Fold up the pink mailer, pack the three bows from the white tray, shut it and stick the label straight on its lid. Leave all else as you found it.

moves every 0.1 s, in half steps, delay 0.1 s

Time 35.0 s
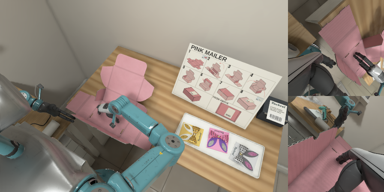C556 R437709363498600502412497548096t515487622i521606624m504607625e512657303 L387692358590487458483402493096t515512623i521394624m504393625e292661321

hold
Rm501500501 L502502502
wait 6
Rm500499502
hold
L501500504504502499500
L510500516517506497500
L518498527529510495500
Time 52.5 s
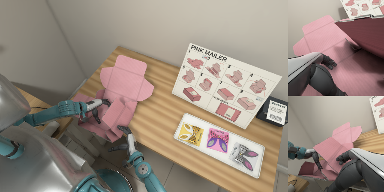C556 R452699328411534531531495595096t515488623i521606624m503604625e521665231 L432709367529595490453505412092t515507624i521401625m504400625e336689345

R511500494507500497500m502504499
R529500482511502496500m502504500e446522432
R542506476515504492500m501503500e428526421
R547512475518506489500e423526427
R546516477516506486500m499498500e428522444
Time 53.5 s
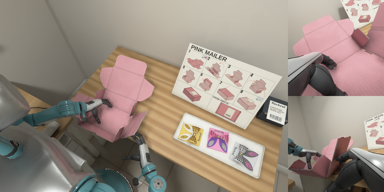C556 R468703320420541544533468589096t515488622i521606624m505607625e497673210 L432709367530595490453505412092t515507624i521401625m504400625e336689345

hold
hold
Lt495485502
hold
hold
R499500504
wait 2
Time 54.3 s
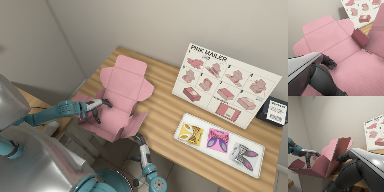C556 R469703320421541545533467588096t515488622i521606624m505607625e495673209 L432709367529595490453505412092t515507624i521401625m504400625e336689345

hold
R485492467493486507500t500509502i500495501m500494500
R466482436486474514500t500514502i500490501m500488500
R451472441480470513500t500514502i500488501m500487501
R444464473479472507500t500505501i500496500m499500500
R444460505481476503500t500505502i500496501m500499500
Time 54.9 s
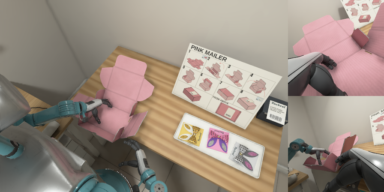C556 R462699309413539529522477595083t515499624i521596626m505597625e501665206 L431709367529595490453505412092t515507624i521401625m504400625e336689345

R449458528482480499500t500492499i500498500m500498500e585474573
R453462541482484497500t500497498i500496500m500495500e574488583
R460468546483490495500t500497498m500495500e550504581
R467474551483496495500m500496500e519528570
R469476554480498497500t500502500e494556564
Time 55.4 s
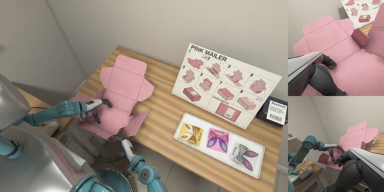C556 R448690314410543507505494600079t516499625i521591626m504593625e521659223 L432709367529595490453505412092t515507624i521401625m504400625e337689345

R469480568477502494500m500499500e473580577
R468486582471508489500t500516501i500491500m500495500
R473500579473510481500t500503500i500500499m499500500
R480516560480510476500t500506500i500496500m500497500 Lm499507502
R488532537486510471500t500495499i500505500m500502500 Lt495486502
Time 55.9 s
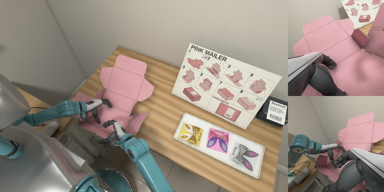C556 R440686332414551499508515599064t516508625i521586626m504589625e515678246 L431709367529595490453505412092t515507624i521401625m504400625e337689345

R493546517493508466500
R497548508499508469500 Lm499507501
R499542506500510474500t500501500i500499500m500498500
R501528506503512480500t500507500i500493500m500492500 Lm499506501
R503516509504512487500t500512500i500489500m500488500
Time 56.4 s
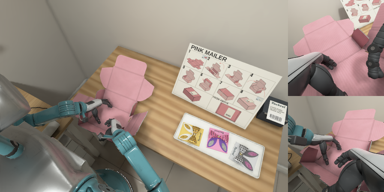C556 R439698337431573503522516596071t516504625i521590626m504589625e506685256 L432709367530595490453506412092t515507624i521401625m504401626e336689345

R503506509507512493500t500511500i500489500m500488500
R503498509509514497500t499497500i500489500m500488500
R505494509508516499500i500488500m500488500
R504494511508516499500t500501500i500499500m500500499 Lm499506500
R504496511508514499500t501516499i500495499m500500499
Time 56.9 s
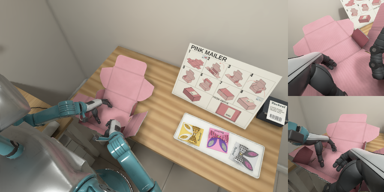C556 R439698339436575516534509594049t515509625i521574626m504573625e503688253 L432709367530595490453506412092t515507624i521401625m504400626e336689345

R505496509506512499500t502527496i500491497m500498498 Lt496486501
R503496507506510499500t502530493i499485496m500493498 Lm499506501
R501498506504508499500t502529491i499484495m500491498
R501500504502504500500m500494498 Lm499506501
Rt502518493i500487496m500489498
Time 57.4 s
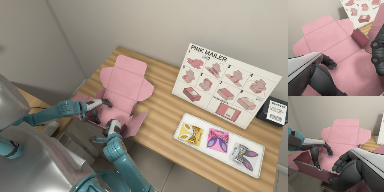C556 R440697341439575527543503590011t517537620i520560622m504567623e498690251 L432709367529595490452505412092t515507624i521401625m504400625e336689345

R504500503t501514495i500488497m500489498 Lm499506501
Rt501514494i500487496m500490499 Lt496485502
Rt502517493i499485495m500493499
Rt502519491i499484494m501493499
Rt502520490i499483493m501493498
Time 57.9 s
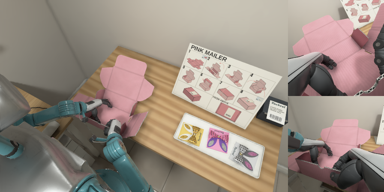C556 R440697341439574527544503590000t517543620i519555623m504556623e498690251 L432709367529595490452505412092t515507624i521401625m504400625e336689345

Rt503522489i501482492m501491497
Lt496484502
Rm500492497 Lt496484503
hold
hold
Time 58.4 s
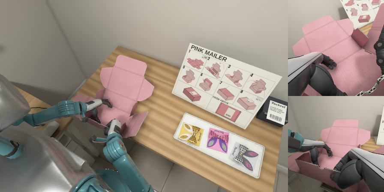C556 R440696341439574528544503590000t516542620i517554623m505554623e498690251 L431709367529595489452505412092t515507624i521401625m504400625e336689345

Lt496484502
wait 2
L496492501t499491501i500506501m500507501
L493460503t500489500i500512500m500511500
L496434510499500494500t501493499i500513500m500512500
R500504500t503524488i503483492m500493497 L494432513494500489500t501495499i500511500m500511500e497484528
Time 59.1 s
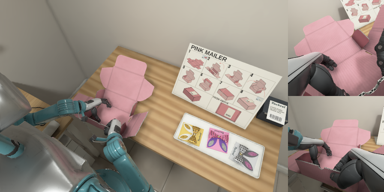C556 R441696342439574527544503590000t516542621i517553623m504554623e498690251 L431705368528595489452504412076t514497626i521406626m504406626e337689346

L493446521487498482500t501493499i500505500m500505500e480482521
L492460527480498474500t500497500i500504500m500504500
L491468529476498472500t500497500
L493472531477496470500t500495500i500505500m500504500
L493474531477496470500t501482498i500513499m500508499
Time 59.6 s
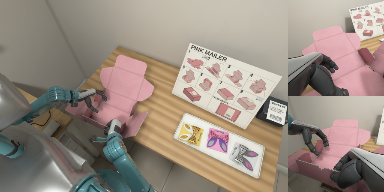C556 R441696342439574527544503590000t516542621i518554623m504554623e498690251 L429690373547585476454500411058t515490625i521418625m504417626e331684350

L493474531477498470500t500498500i500502500m500502500
L493478531477498468500t500504500i500496500m500498500
L493482531477496468500
L491486531477496468500
L489492531479496468500
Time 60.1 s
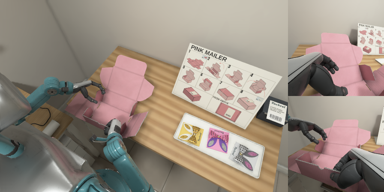C556 R441696342439574527544503590000t516542621i518554623m504554623e498690251 L429684380567564462456494411053t515487624i521419625m504419625e325683348

L487496528479496468500
L487500528479496468500
L489500529479496468500
L489502529479494468500
L492506527480494470500
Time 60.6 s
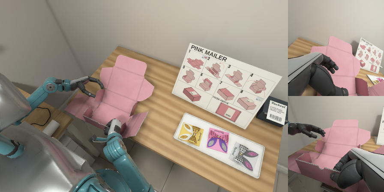C556 R441696342439574527544503590000t516542621i518554623m504554623e498690251 L426681388584529455456489411056t515489624i521418625m504418625e322684341

L494514527484496473500
L502532527491498482500
L506546523495500493500
L508534513
hold
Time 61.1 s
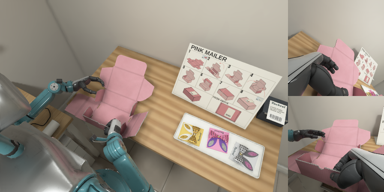C556 R441696342439574527544503590000t516542621i518554623m504554623e498690251 L426686395588511454456487411056t515489624i521418625m504418625e328688339

L500502500
hold
hold
hold
L501510496487498506500
L501520492478498509500
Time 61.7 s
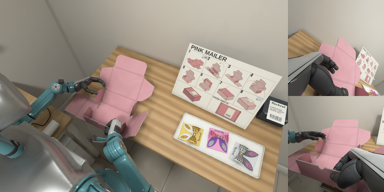C556 R441696342439574527544503590000t516542621i518554623m504554623e498690251 L426688395588511454457483412056t515489624i521418625m504418625e328688339

L497516483489500506500
L490508474502500500500
L487498469511500494500
L485492467515500492500
L483492465515502494500
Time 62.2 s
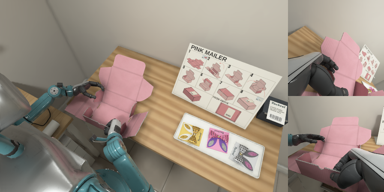C556 R441696342439574527544503590000t516542621i518554623m504554623e498690251 L423689388589511455457484411056t515489624i521418625m504417625e324689333

L482494463511502494500
L483496465507500495500
L483498465505500497500m500502500
L483502465505500497500
L484506463505500497500
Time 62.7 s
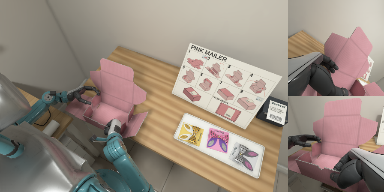C556 R441696342439574527544503590000t516542621i518554623m504554623e498690251 L419688379589511456456493410056t515489624i521418625m505417626e320688322

L483508465504502499500
L485510467504502499500m499502499
Rt502524487i502482491m501494497 L490512474509500497500
L497510481514500498500
L502510488518500501500
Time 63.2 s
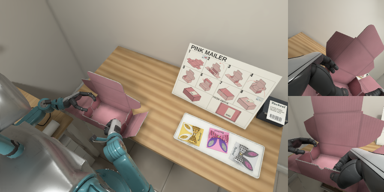C556 R441696341439574527544503590000t516542621i520554623m504554623e498690251 L416690371589513457456502410056t515489624i521418625m505417625e319688313

Rt502524488i500484492 L503510492520500501500m498503500
L505508495522500500500
L505508495520500501500
Ri502482491m500493497 L505508497512500502500
L502506498t496500500
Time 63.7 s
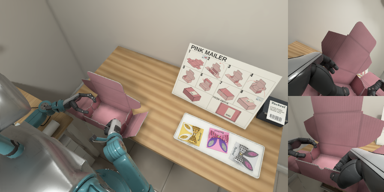C556 R441696341439574527544503590000t516542621i518554623m504554623e498690251 L416692370589521460457517412055t519488624i521418625m503419625e321690310

Lm500501501
Lt493501500
Rt501518492i501487494m500495498 L502506500502500498500
Rt500507497i500495498m500498499 L502504498505500497500t492502499m500501500
Rt500499500i499500500m500501500 L502504498509500497500t491502499
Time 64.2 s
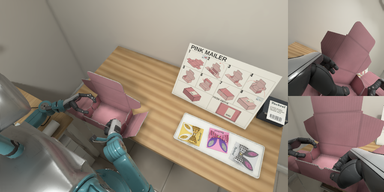C556 R441696341439574527544503590000t516541621i521554623m504555624e498690251 L416692370589520460456518412054t519488625i521418625m503419626e322690309

Ri499501500 L502504498511500496500t490502499m501500500
Rt500499500i499502500m500502500 L502504500509500495500
R500498502499498504500t500499500i500503500m500503500 L502506500507498497500t489502499
R502492500499494508500t500498500i500503500m500503500 Lt489502499m500499499
R504484501500488512500t499489501i500510501m500510501 L502508502502500498500t488502499
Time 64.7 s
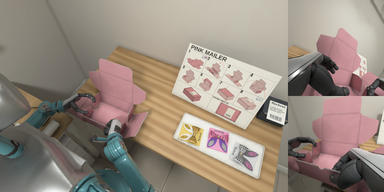C556 R441696341436573526542505591004t516538621i519557623m504558624e499689251 L416691370590520461457524413055t519488624i521418625m505418626e323690308

R504478499499482518500t499483502i501517501m500516501 Lt487502499
R506474499498478524500t499478503i501521502m500517502
R507470497500474526500i502515501m500515501 Lt486502499
R508472485502474525500t500490501 Lt486502499
R509476469506476523500t500501500i501497500m500499500 Lt485501499m499500501
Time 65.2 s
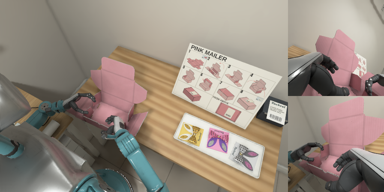C556 R441689339420558511521511597048t515516624i521579625m504579625e512681250 L416691370590520461457524413056t518489624i521418625m504418625e323691308

R511486445513480522500t500497500i500501500m500502500
R512496425517484519500t500492500i500507500m500507500e548426417 Lt484501499
R514506425518490515500t500485500i500515500m500515500 L502510500
R514510437518494511500t500482500i500518500m500518500 Lt484501498
R515514444517496509500t500493500i500505500m500504500
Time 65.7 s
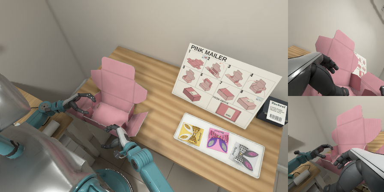C556 R444687322411545508508498600073t515503625i521591626m504591626e523663232 L416691369590520461457524413056t516489625i521418625m504417626e323690308

R520516455513500506500t501500500m501500500e520442465 Lm501501499
R526522468510504504500t500499500i500502500m500502500e495476457 Lt484501497
R524522476510504502500t500491500i500510500m500510500
R522522475510504502500t500486498i500512499m500515499 Lt483502497
R525524474512504502500 Lt483502498
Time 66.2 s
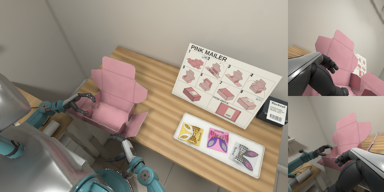C556 R450692313410541514510489599088t515495625i521599626m504598626e523656223 L416691369590520461457524413055t516488624i521418625m505418625e323691308

R541536472514510500500i500505499m500506500
R557548475518518499500m500502500
R557546487517520497500 Lt483501498m499499501
R546536505513518496500
R536522526509516493500 Lt483501498
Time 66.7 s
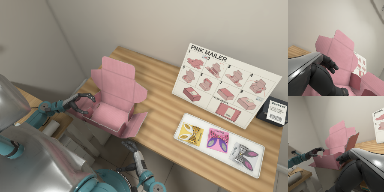C556 R463702309414539532524474594096t515488623i521606624m504606625e500666205 L416690369590520461457524413056t516489624i521418625m504417626e323690308

R530512541509514493500e487528516
R525508547507514493500
R523506544505514495500 Lm500501500
R514504529503508496500
hold
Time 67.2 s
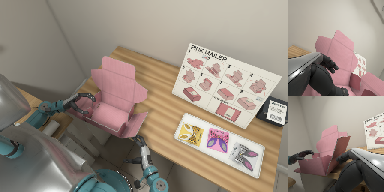C556 R469704319420540544533468589096t515488623i521606624m504606625e498671209 L416690369590520461457524413056t515489624i521418625m504417626e323690308

R501500504 Lm500501499
R502500502
hold
Lt482501497
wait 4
Lm500500501
hold
hold
Lt482501498
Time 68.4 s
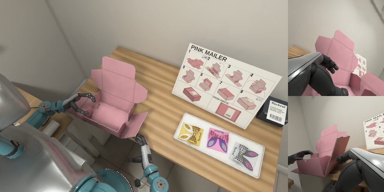C556 R470704319420541544533468589096t515488623i521606624m504606625e498672210 L416690369590520461457524413056t515489625i521418625m504418626e323690308

hold
hold
hold
Lm500500499
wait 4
Lt483500497
hold
hold
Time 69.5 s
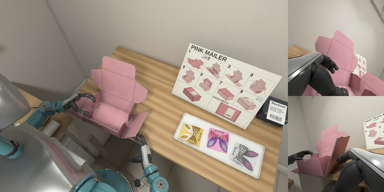C556 R470704319420541544533468589096t515488623i521606624m504606625e498672210 L416690369590520461457524413056t515489625i521418625m504418625e323690308

hold
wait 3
Lt482502497
hold
hold
hold
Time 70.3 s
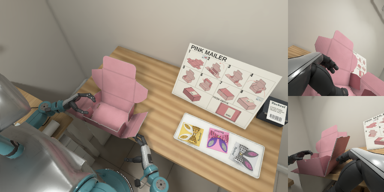C556 R470704319420541544533468589096t515488623i521606624m504606625e498672210 L416690369590520461457524413056t515489624i521418625m504418626e323690308

hold
Lt483502498m500500501
hold
hold
Lm500501500
hold
hold
Lt484501498
hold
Lm499501500
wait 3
Lm500500499
hold
Lt485501497
Lt485501498
hold
Lt485502498
hold
Lm500500501
hold
hold
Lt485503498
